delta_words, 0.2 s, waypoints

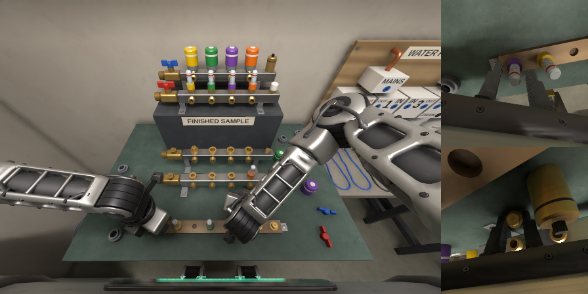R 87 514 199, 19 79 58, -95 0 31, 23. L -182 477 105, 0 100 1, 91 1 -42, 37. Base. Head 0 50. Camera 1332, 0 77 64, 100 0 0

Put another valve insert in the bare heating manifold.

R right 0 tipaway 0 close 22 L right 0 B500500500 E500499
